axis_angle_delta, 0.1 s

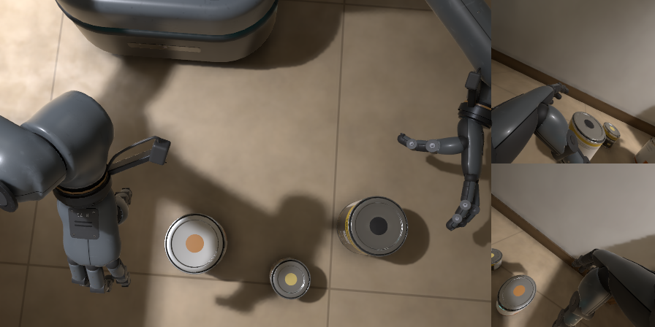R 594 11 320, 0 0 -100, 100 0 0, 96, tips 17 -13 122, 29 106 124, 6 107 125, -18 107 121. L 466 478 157, 48 -76 -43, -87 -49 -11, 96, tips 17 37 106, 32 -130 107, 6 -131 107, -21 -131 104. Camera 582 182 1023, -15 -1 -99, -8 100 0

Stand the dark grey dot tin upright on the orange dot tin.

right position: 0.0 0.0 0.0
left position: 0.7 0.2 -2.2; rotation: -0.88 -0.29 0.37 8.9; thumb: 0.0 0.0 0.0; index: 0.0 0.0 0.0; middle: 0.0 0.0 0.0; ring: 0.0 0.0 0.0
